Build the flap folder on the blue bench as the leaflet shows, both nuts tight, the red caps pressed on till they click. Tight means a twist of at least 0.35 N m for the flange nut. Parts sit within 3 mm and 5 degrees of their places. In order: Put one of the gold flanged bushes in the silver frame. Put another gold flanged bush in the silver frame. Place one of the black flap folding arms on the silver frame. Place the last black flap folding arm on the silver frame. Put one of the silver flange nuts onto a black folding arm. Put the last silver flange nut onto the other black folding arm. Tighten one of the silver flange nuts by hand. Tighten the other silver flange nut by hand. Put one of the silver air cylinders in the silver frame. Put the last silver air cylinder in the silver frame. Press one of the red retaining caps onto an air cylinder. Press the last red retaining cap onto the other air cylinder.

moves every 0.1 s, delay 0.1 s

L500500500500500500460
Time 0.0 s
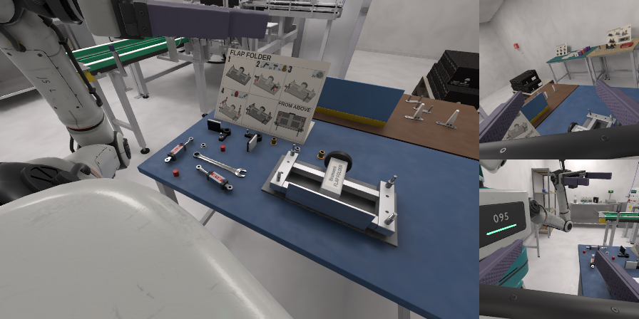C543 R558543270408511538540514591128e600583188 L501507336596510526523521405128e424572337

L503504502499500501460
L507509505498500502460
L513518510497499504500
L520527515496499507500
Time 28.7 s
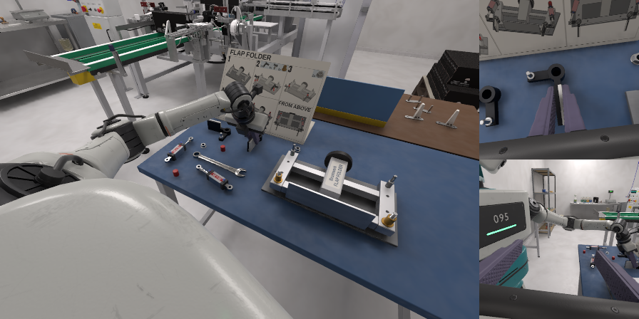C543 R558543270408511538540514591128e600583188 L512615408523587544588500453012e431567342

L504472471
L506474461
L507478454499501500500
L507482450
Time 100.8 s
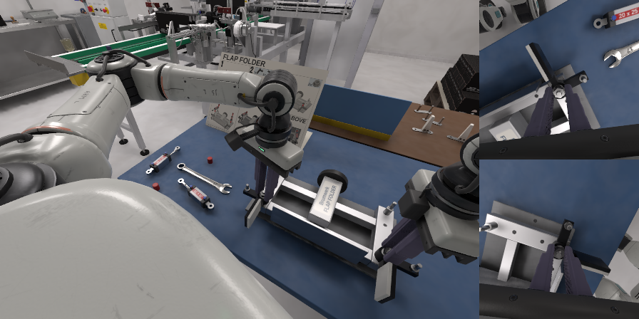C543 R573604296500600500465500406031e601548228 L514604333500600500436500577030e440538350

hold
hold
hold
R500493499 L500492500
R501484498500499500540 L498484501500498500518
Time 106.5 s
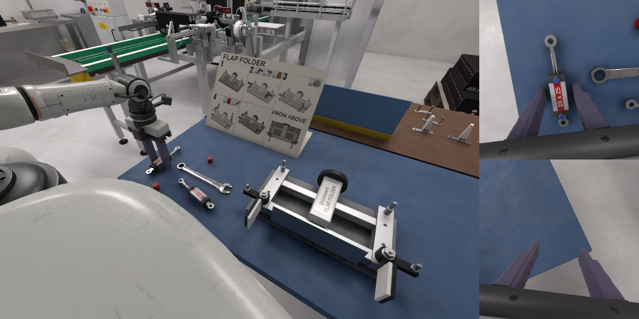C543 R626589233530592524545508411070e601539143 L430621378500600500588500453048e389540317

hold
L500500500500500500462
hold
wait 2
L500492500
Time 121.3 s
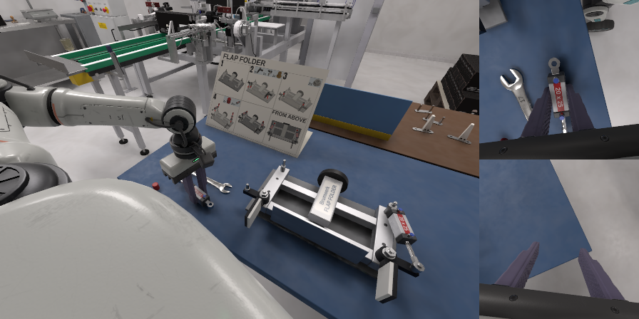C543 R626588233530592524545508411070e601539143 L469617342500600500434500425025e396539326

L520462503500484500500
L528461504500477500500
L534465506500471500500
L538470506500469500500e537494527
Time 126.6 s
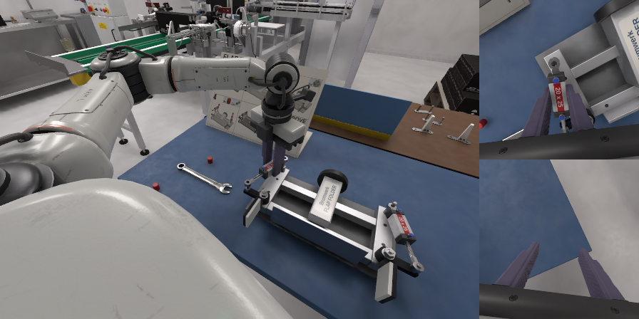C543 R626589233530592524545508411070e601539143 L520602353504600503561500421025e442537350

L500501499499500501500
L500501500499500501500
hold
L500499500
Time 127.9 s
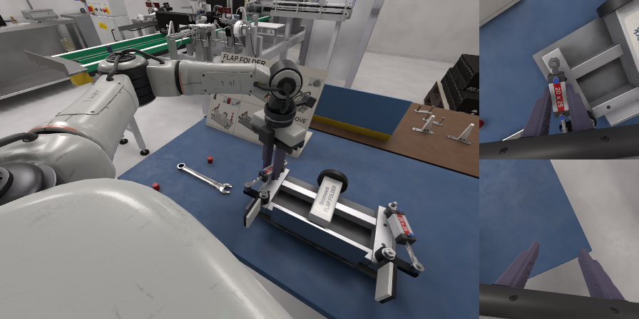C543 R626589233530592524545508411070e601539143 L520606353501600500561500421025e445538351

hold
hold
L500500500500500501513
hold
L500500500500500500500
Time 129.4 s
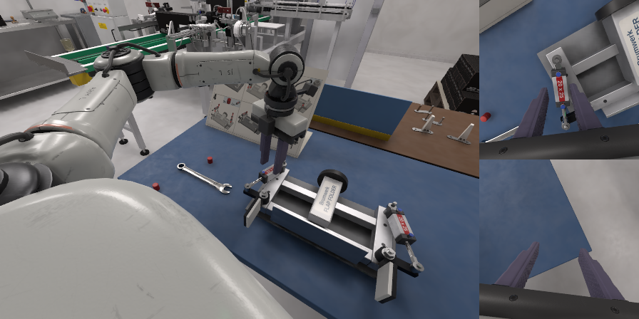C543 R626589233530592524545508411070e601539143 L518595354500600502564502423038e443535350

L466473517510483499500
L458488522512479498500
L455502524513478497500
L455512524513479496500
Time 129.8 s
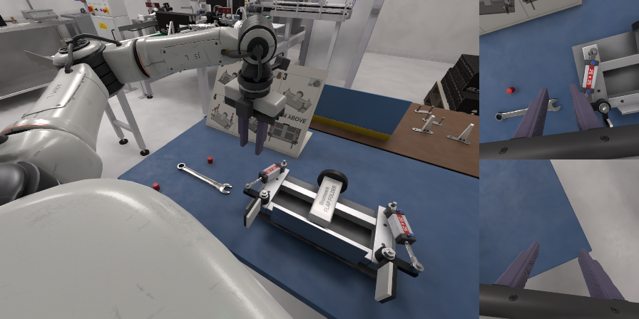C543 R626589233530592524545508411070e601539143 L501588363501598520584510447038e426534346

L456517523512479495500
L457520523512480493500
L459522522512481493500
L464522519511482493500
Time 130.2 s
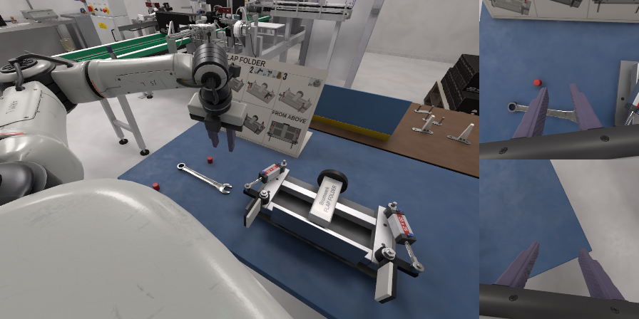C543 R626589233530592524545508411070e601539143 L482597373501592539597508478038e407539335

L470521516510484493500
L480518510508489494500
L491513505505493496500
L497506502
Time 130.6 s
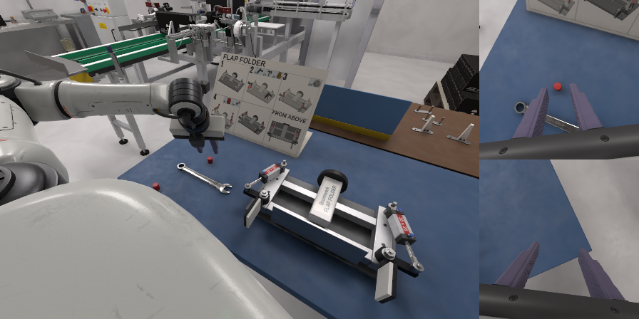C543 R626589233530592524545508411070e601539143 L473605378502587550600500497038e399540328

L499502501501499500500
L500500500
hold
L500501500
L500505502
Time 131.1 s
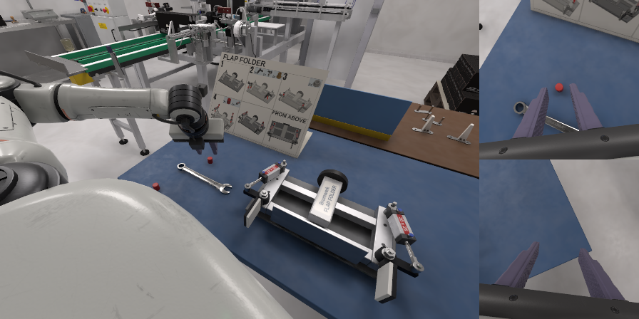C543 R626589233530592524545508411070e601539143 L472605378501586550600500498038e398540328

L499511505
L500516507
L499520508
L499521508
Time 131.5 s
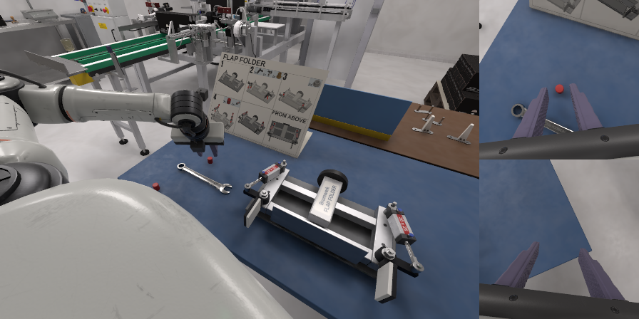C543 R626589233530592524545508411070e601539143 L472611381501586550600500498038e400540329

L500520507
L500515504
L500510503
hold
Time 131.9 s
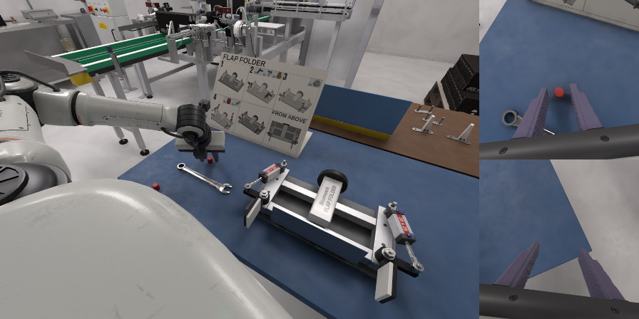C543 R626589233530592524545508411070e601539143 L472619383501586550600500498038e401540331

hold
hold
L500500500500500500462
hold
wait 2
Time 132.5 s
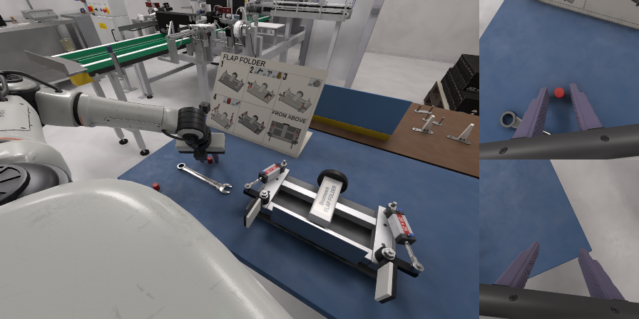C543 R626589233530592524545508411070e601539143 L472620383501586550600500498038e401540331

hold
hold
hold
hold
L501492500
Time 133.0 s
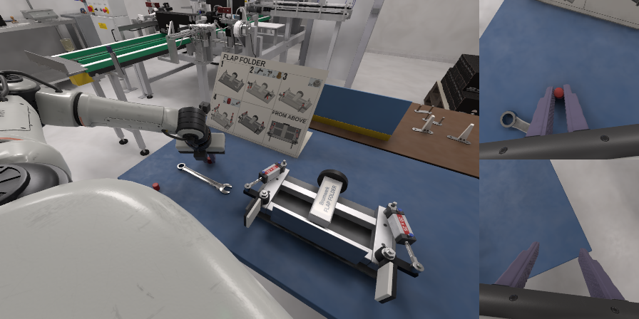C543 R626589233530592524545508411070e601539143 L472620383501586550600500498016e401540331

L503484499499501500500
L511477495499504500500
L522473490499507500500
L533474484499509500500
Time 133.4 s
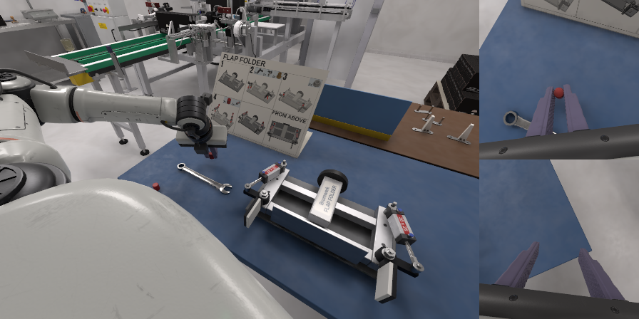C543 R626589233530592524545508411070e601539143 L477610381504587549600500491016e402540331

L539477481499512501500
L543480480499514501500
Re501500500 L544482479499514500500e526494518
L545483478499514499500e528493516
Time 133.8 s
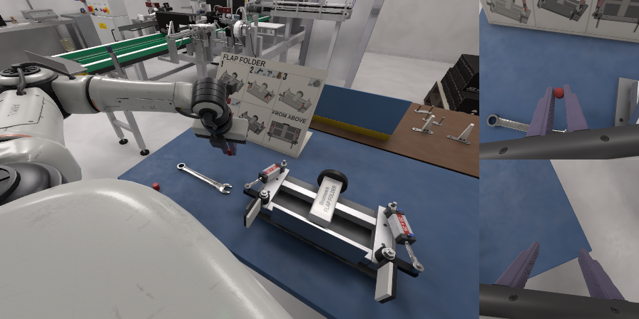C543 R626589233530592524545508411070e601540143 L496601372513588546596501472016e412539339

L545484478500514499500e530494516
L545486478500514500500e531493515
Re500496501 L545486479500514499500
Re501496500 L541489481501514499500
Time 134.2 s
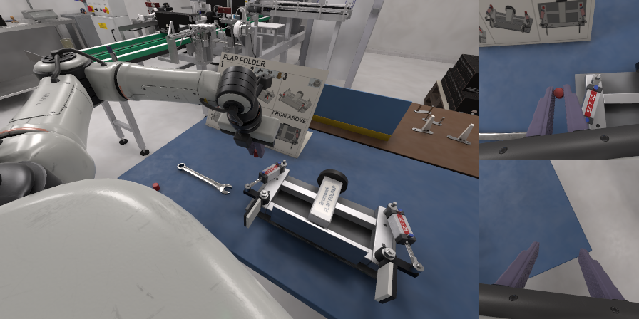C543 R626588233530592524546508411070e601540143 L516593362523588542588500452016e426535346

L535493483501513499500
L524501488501510499500
L514505493501507499500
L506504498
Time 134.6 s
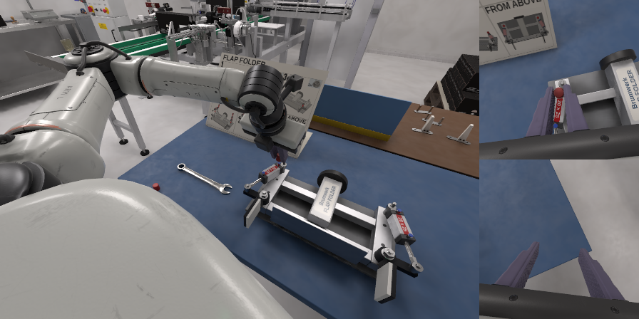C543 R626589233530592524545508411070e601539143 L527594357530587540579501439016e434535349

L501501499500501499500
hold
L500500500
L501501501
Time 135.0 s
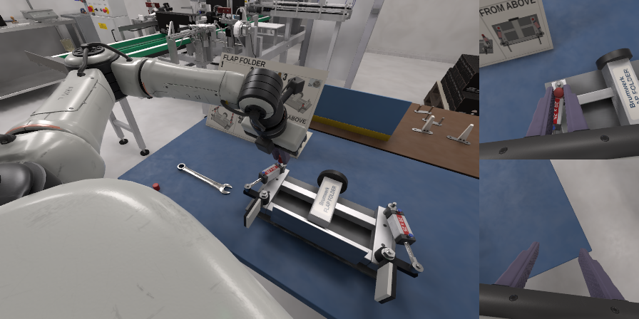C543 R626589233530592524545508411070e601539143 L528594357531586540579500438016e434535348

L503501505
L506501509
L507501509
L507502508
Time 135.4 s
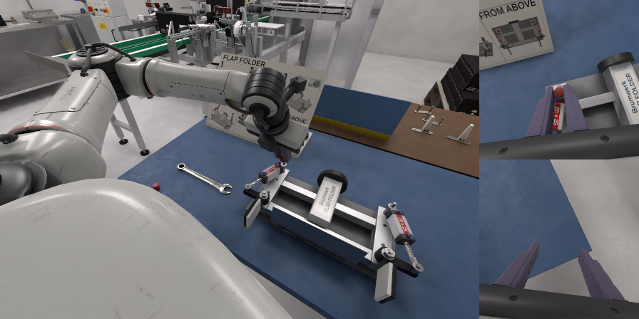C543 R626589233530592524545508411070e601539143 L530595360531587540579500438016e435535349

L505503506
L502505503
L501505501
L500505500
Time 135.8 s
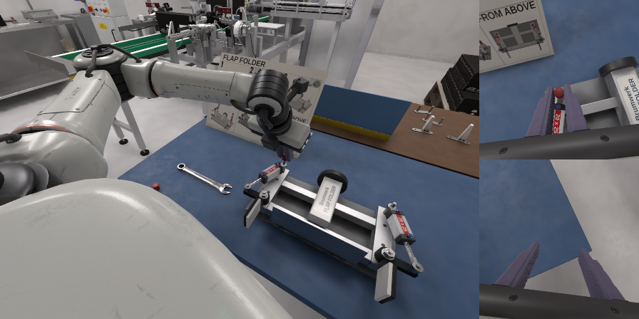C543 R626589233530592524545508411070e601539143 L531596361531586540579500438016e437536349

L500505500
L500505500
L500504500
L500505500
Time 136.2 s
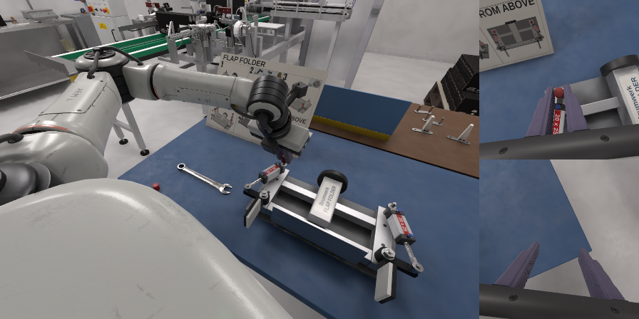C543 R626589233530592524545508411070e601539143 L531598361531586540579500438016e437536349

L500506500
L500507500
L500507500
L500506500
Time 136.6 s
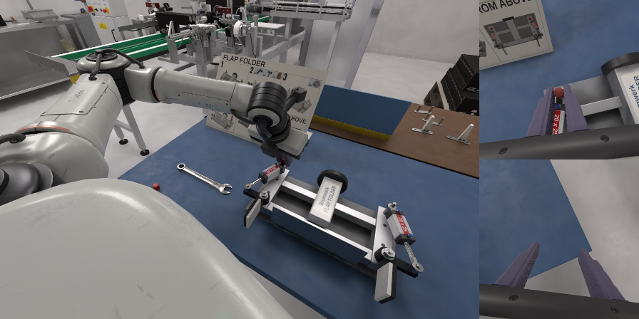C543 R626589233530592524545508411070e601539143 L531601362531586540579500438016e437538349

L500509500
L500511500
hold
hold
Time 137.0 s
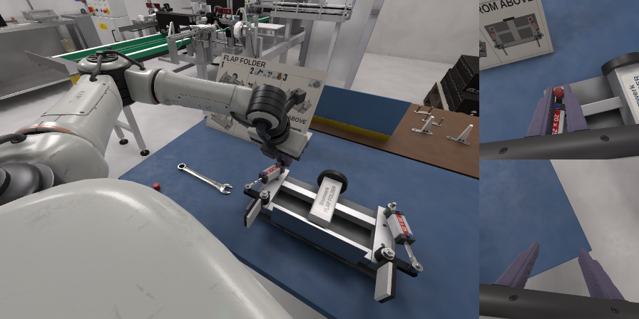C543 R626589233530592524545508411070e601540143 L531601362532586541579500438016e437538350

L500509500
L500507500
L500504500
L500502500
L500500500
L500499500
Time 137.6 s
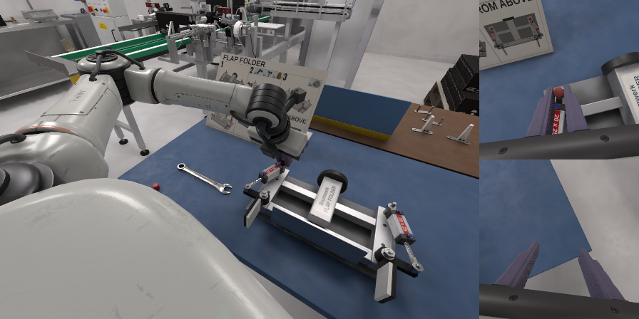C543 R626589233530592524545508411070e601539143 L531601361531586540579500438016e437538349

hold
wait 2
L500498500500500500513
hold
hold
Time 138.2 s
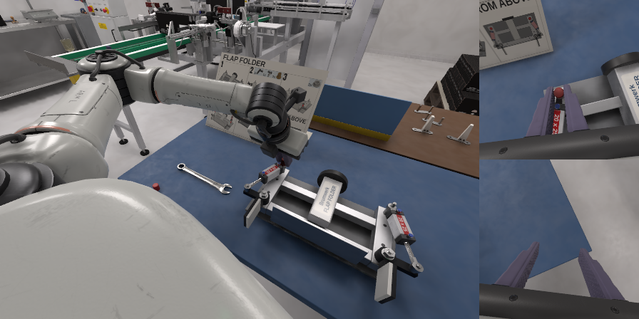C543 R626589233530592524545508411070e601539143 L531601361531586540579500438016e437538349

hold
L500501500
hold
hold
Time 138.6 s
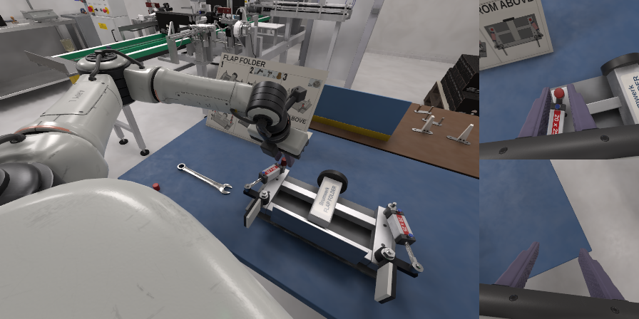C543 R626589233530592524545508411070e601539143 L531601362531586540579500438029e437538349

hold
L500492500
L497483499499499501510
L483480498497493501500
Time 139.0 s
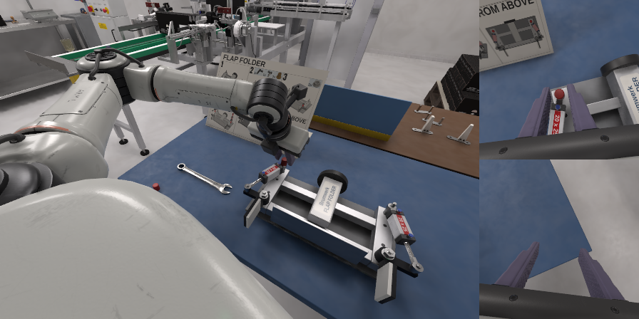C543 R626589233530592524545508411070e601539143 L531597361531587540579500439029e436536349

L468482497494486500500
L455490495492480500500
L447499494492476501500
L444504494493474502500
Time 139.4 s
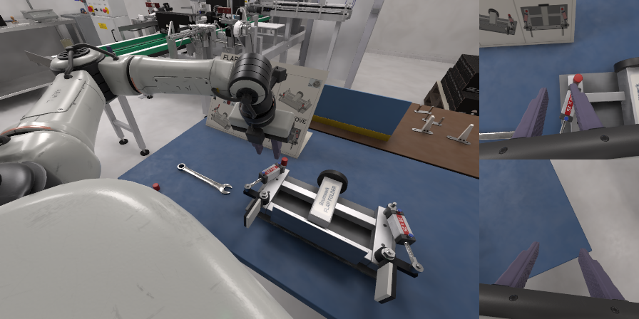C543 R626589233530592524545508411070e601539143 L512592359520591538593495463039e425536346

L444507494493473502500
L444509494494473502500
L443509494495473502500
L443508494496473503500
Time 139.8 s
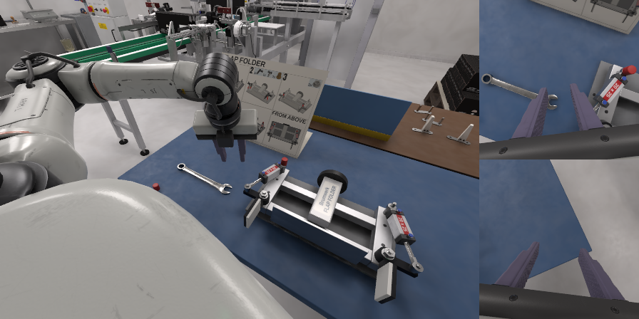C543 R626589233530592524545508411070e601539143 L491595357505594535600495499039e414537341

L444508494498473503500
L445508493499473503500
L444508494500473504500e473506474
Re500498501 L444509494501473504500e475507473
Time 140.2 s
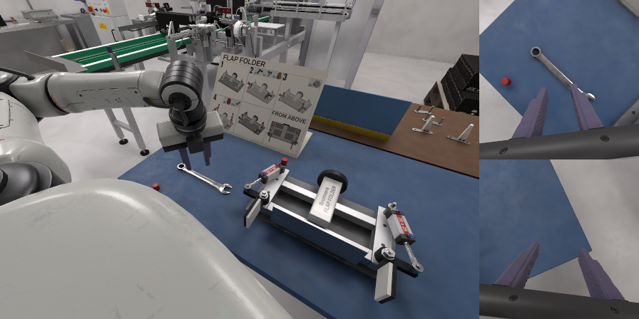C543 R626589233530592524545508411070e601539143 L463598354486594530590499544039e397539327

L446509494502473504500e477507472
L451510494503474504500
L458512495504477504500
L472512497504483504500
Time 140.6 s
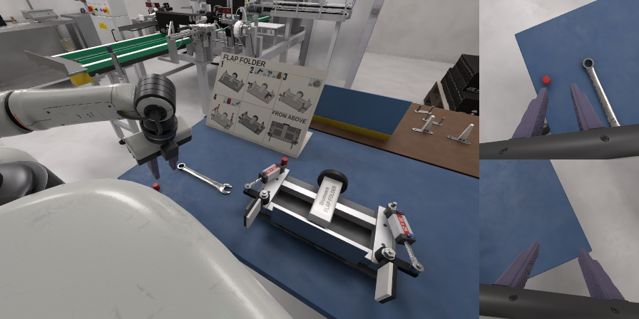C543 R626589233530592524545508411070e601539143 L441603351470592526566500575039e388542315

L486510498502489503500
L495506499
hold
L500500500501500500500
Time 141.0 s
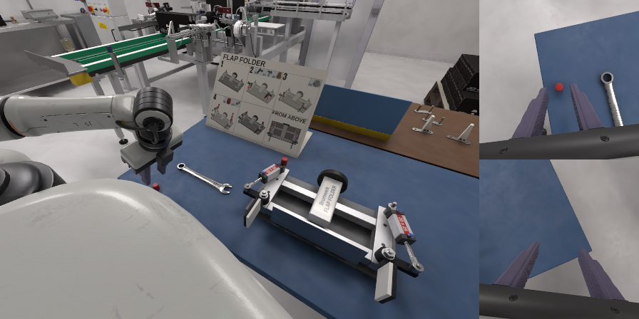C543 R626589233530592524545508411070e601539143 L437606350466591524558500581039e388541315

hold
hold
L499505501
L497511502499500500500
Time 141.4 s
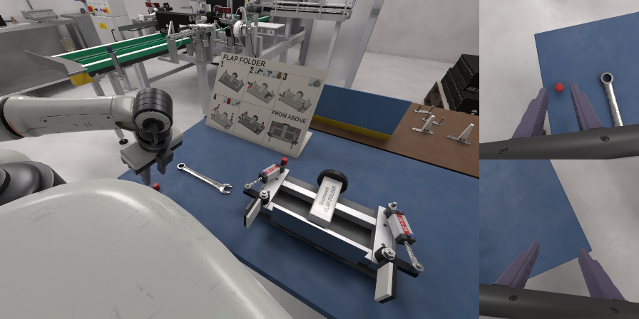C543 R626589233530592524545508411070e601539143 L437606351466590525558500581039e388541315

L495516503
L495520503
L495521504
L496519503
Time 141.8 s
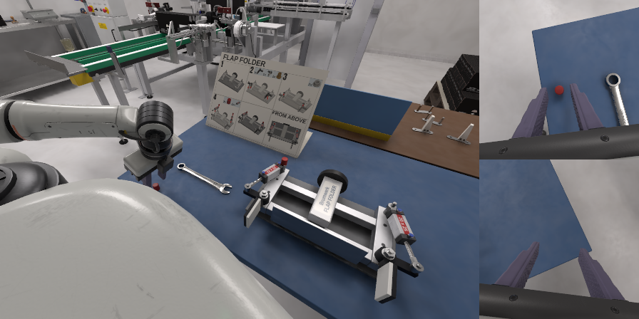C543 R626589233530592524545508411070e601539143 L435614352465591524558501582039e387540314

L497515502e501502499
L498510501
L499505501
hold
